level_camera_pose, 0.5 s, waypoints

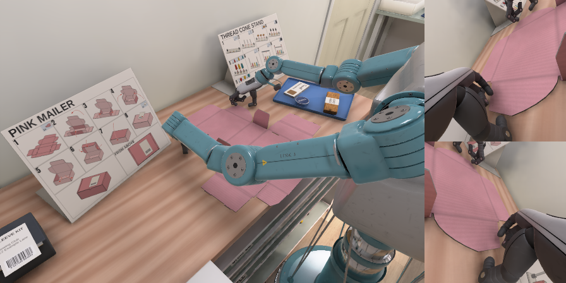R 130 692 1031, -10 99 0, -99 -10 -5, 29, tips 16 17 107, 16 77 107, 6 44 74. L -96 693 784, 0 99 10, 4 10 -99, 29, tips 16 -16 107, 16 -77 107, 6 -44 74. Base. Camera 698, 0 65 76, 100 0 0
R532673508490599500401490495029t500500500i500500500m500500500 L476673446500599510504510401029t500500500i500500500m500500500 B500500500

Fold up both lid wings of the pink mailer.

R530675505490599500401490495030m499500500 L478675448499599510504510401029i500500501m500500501 B500499500
